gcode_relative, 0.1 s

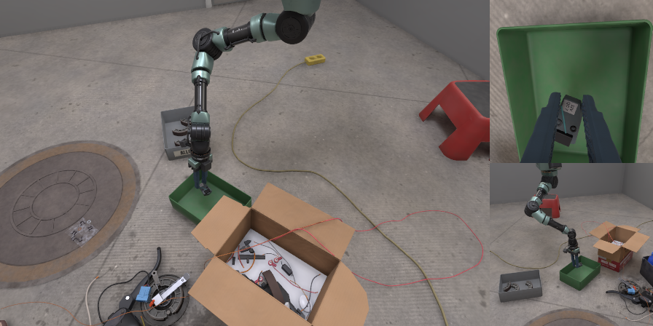R 426 83 126, 15 9 -98, -88 -44 -17, 24. Camera 471 693 967, -22 -59 -77, -94 35 0

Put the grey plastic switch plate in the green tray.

G91 G1 X0.3 Y-1.5 Z-21.0 A-0.2 B0.2 C0.4 S16.2
